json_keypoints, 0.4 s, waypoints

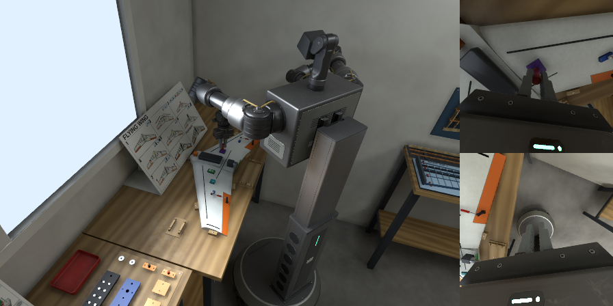R 402 -285 171, 0 0 -100, -37 -93 0, 12. L 516 103 76, 0 0 -100, -16 -99 0, 16. Base. Camera -619 877 1116, 63 -46 -62, -56 -83 4
{"right": {"points": [401.8, -284.9, 291.1, 407.9, -270.2, 171.1, 396.2, -299.7, 171.1]}, "left": {"points": [516.1, 102.9, 196.0, 513.5, 85.3, 75.9, 519.2, 121.1, 76.1]}, "base": [0.0, 0.0, 0.000]}

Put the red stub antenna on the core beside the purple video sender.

{"right": {"points": [402.1, -284.8, 290.7, 408.1, -270.1, 170.7, 396.5, -299.6, 170.7]}, "left": {"points": [516.0, 102.8, 194.8, 507.7, 98.2, 74.8, 525.3, 108.0, 74.9]}}
